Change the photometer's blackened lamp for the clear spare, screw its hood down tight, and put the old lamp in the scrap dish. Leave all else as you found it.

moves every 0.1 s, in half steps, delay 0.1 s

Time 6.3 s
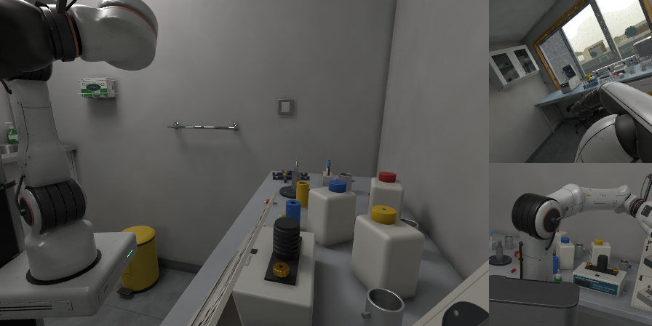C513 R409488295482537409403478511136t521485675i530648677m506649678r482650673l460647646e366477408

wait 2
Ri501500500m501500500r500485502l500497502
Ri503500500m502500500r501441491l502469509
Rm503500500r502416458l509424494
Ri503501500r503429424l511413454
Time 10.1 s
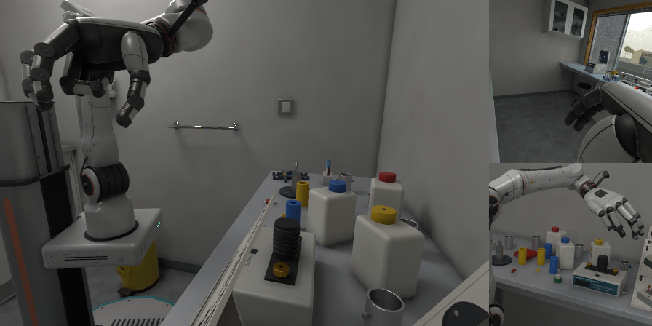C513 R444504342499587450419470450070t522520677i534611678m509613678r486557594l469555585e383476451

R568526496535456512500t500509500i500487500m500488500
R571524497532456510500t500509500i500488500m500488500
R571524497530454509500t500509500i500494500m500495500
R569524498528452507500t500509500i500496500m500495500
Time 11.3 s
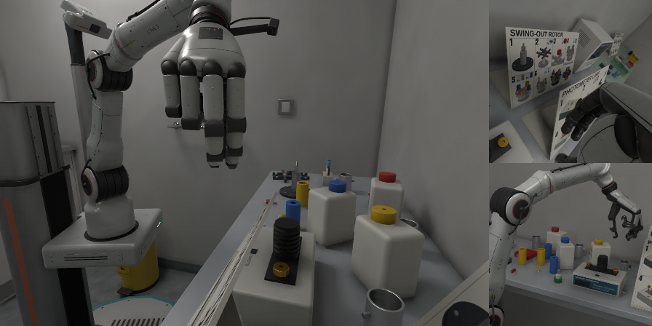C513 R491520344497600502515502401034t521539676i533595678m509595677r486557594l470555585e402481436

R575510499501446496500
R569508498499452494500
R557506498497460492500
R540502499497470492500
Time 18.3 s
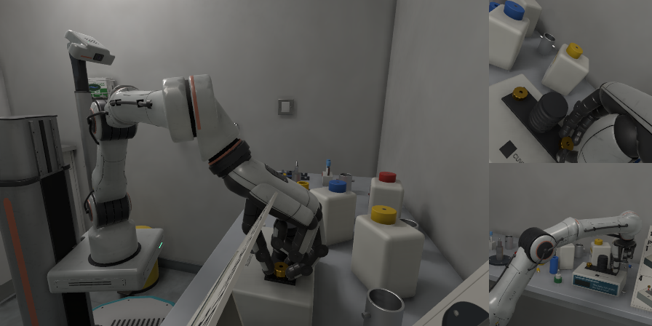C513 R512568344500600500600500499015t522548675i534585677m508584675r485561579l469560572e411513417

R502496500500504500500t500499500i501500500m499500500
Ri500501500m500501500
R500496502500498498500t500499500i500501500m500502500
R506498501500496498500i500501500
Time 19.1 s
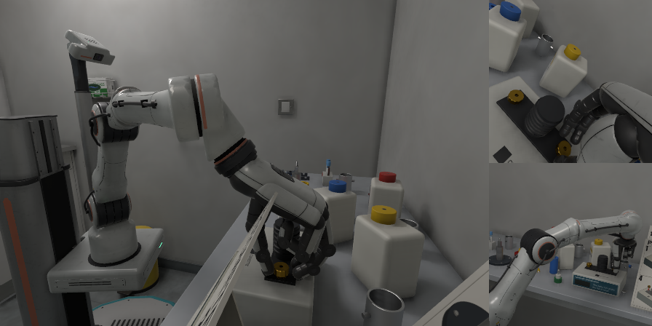C513 R514567343500600500600500499029t522536678i534587677m508586676r485561579l469560572e413515415

R522500486t500515497
R528500495t502516496
R529498505t504515496
R526496518t506511497
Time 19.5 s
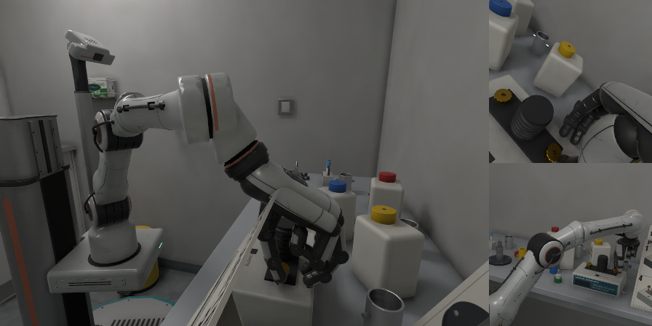C513 R519568339500600500600500499018t518546675i534586677m508585676r486561579l467560572e419520410

R517498525t505505499r499500500l501500500
R505496528t502497501i500501500r499499501l501499501
R493496528t499492503i500502500m500502501r500496504l502497506
R482498524t498491504i499502501m501503502r500497509l501498505
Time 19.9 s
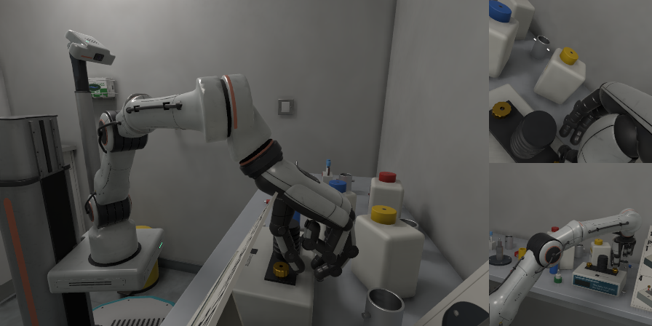C513 R523568344500600500600500499011t523553673i534586677m508585676r486561580l468559572e419519413

R475498517t498492503i499502501m501504502r500498508l501498508
R470500503t499489503l501499505
R470498491t498486503m500501500r500500503
R476500480t495483504r500500502l501500502
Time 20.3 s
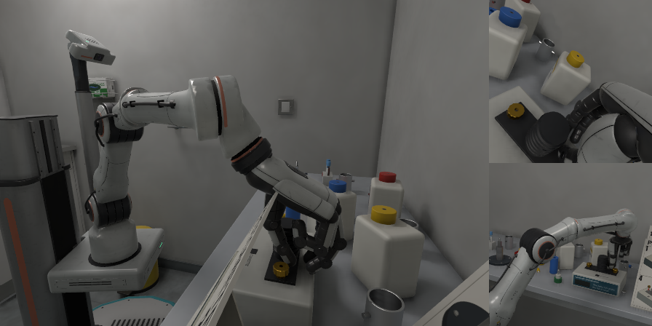C513 R519567347501600500600499499014t525554674i534589678m509589678r486558589l469556580e415514417

R483500475t491482504
R488502470t488481503r500500501
R492504465t483481503
R500504465t482487501
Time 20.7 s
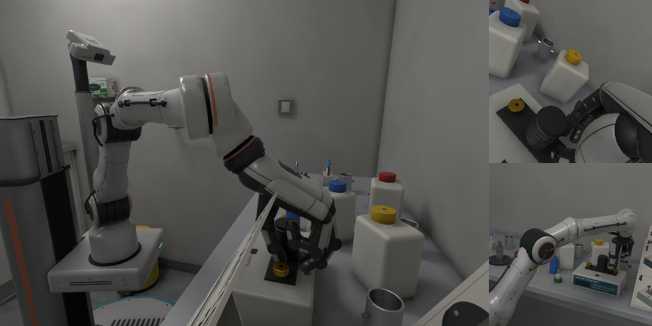C513 R516567345500600501600500498031t533536678i533589678m509589677r486558591l470556582e415515415

R514502475t483503498
R521500490t497508498
R523498502t504511499r500500502l500500501
R521496513t507510500l500499502
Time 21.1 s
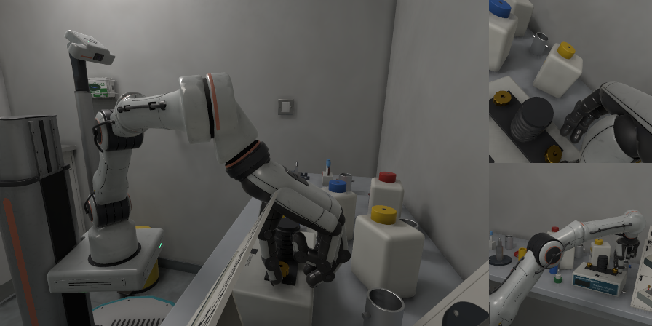C513 R519567339500600500600500499033t514535677i533589678m509589677r486558591l470556582e419520410

R518498523t508508500
R508498533t509507499m500501500
R494498536t511504500
R481498528t511498501
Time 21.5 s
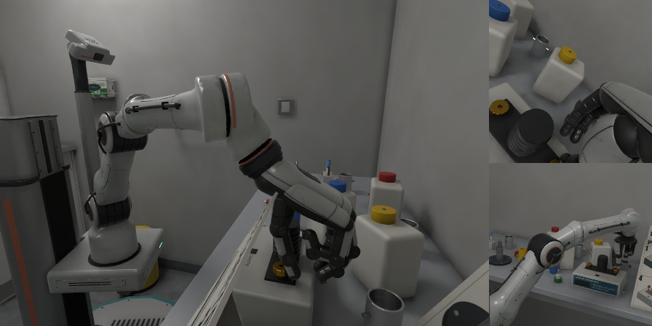C513 R523567343500600500600500499020t515548675i533589678m509589677r486558593l469555584e419519412

R473498517t507494502
R470500505t503491502
R472500493t499490502
R477498484t496489502
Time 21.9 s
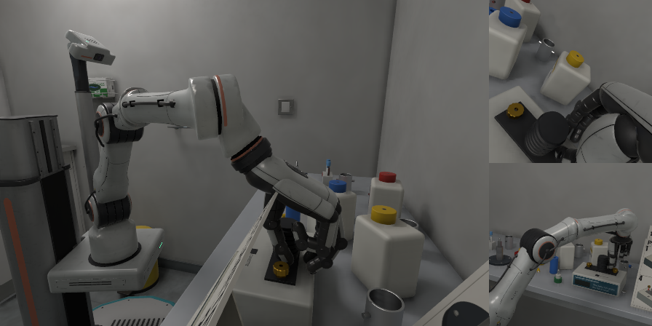C513 R519567347501600500600499499018t530550675i533589678m509590677r486558593l469555584e414514417

R484500477t493489502
R491500473t489490502
R495500470t487493501
R503502471t486500500
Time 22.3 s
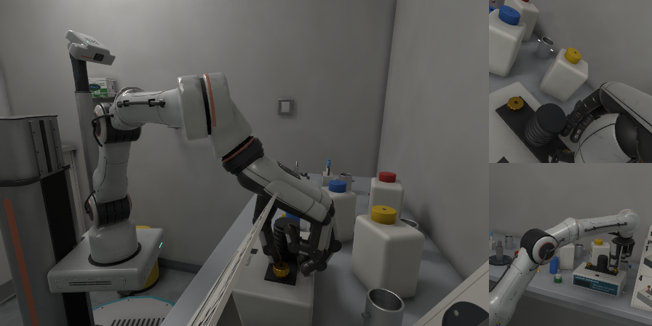C513 R516567344500600501600500498034t533533678i533589678m509590677r486557593l469555584e415516414

R514502477t485509498
R523500490t490513498
R525498504t495514497
R523498514t500510498
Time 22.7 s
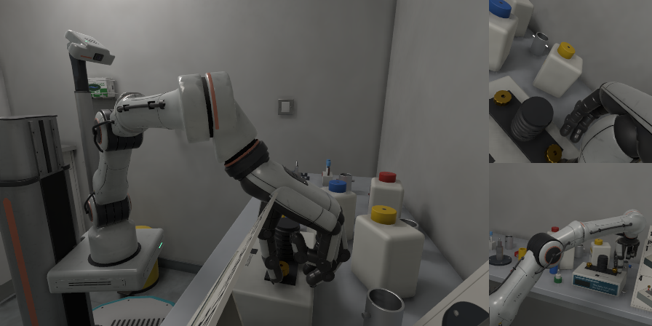C513 R519567339500600500600500499031t515536677i533589678m509590677r486558593l469555584e418519411

R518498523t503507499
R505496530t505504500
R491496530t506501500
R480498524t506498501
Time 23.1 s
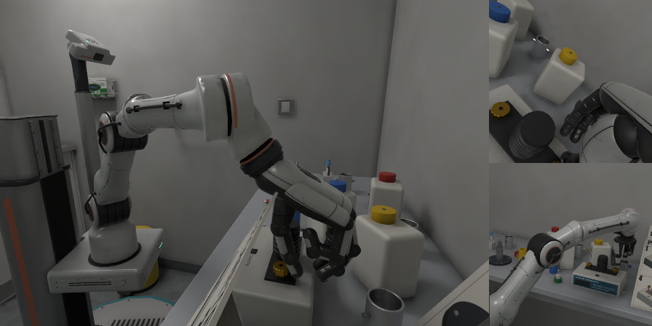C513 R523567344500600500600500499018t515550675i533589678m509590677r486558593l469555584e418518414

R473498517t507493502
R470498505t506489503
R470500493t504486504
R474500482t500483504
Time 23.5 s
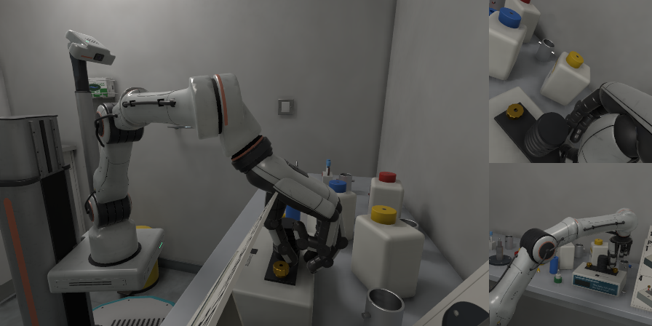C513 R519567347501600500600499499012t524556673i533589678m509590677r486558593l469555584e415515417

R481502475t495482504
R488502476t490482503
Rt486482503
Rt485486502
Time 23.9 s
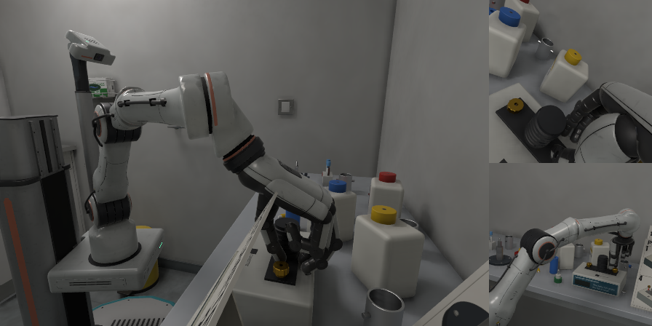C513 R517566345500600501600500498028t534540677i533589678m509590677r486558593l469555584e414515415

R496504491t484498500
Rt488505499
Rt492509499
R499496496t497511498
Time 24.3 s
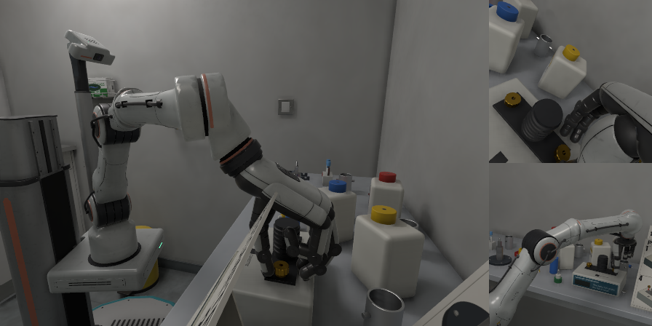C513 R516567343500600500600500498038t517530678i533589678m509590677r486558593l469555584e414515415

R500496488t500512498
R507498482t503513498
R516498485t504513498
R521498494t506510499
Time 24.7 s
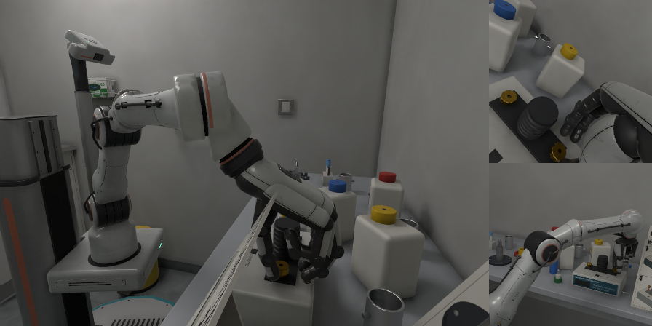C513 R517567340500600500600500499028t514540677i533589678m509590677r486558593l469555584e417518411

R525498506t507508499
R521498516t507505499
R517498525t506502500
R505496530t506499500
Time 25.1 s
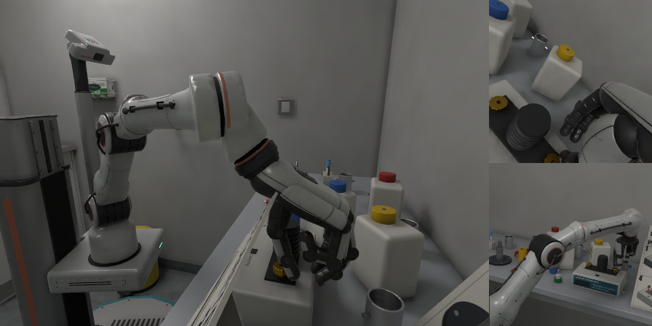C513 R522567340500600500600500499019t518549675i533589678m509590677r486558593l469555584e419520411

R491496528t504496501
R480498522t503495501
R472498515t501493502
R470500503t500490503
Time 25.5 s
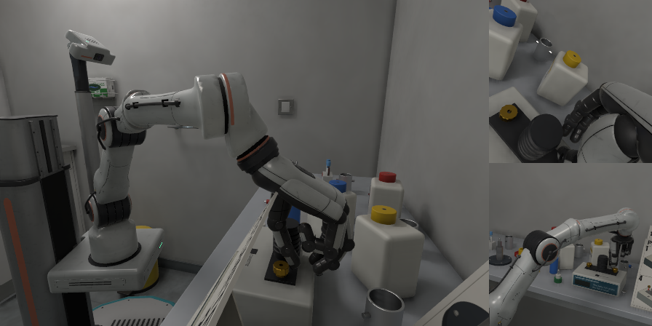C513 R521567347500600500600500499016t525552674i533589678m509590677r486558593l469555584e416515416

R472498491t497488503
R478498482t494486503
R485500474t491486503
R491502471t487486502
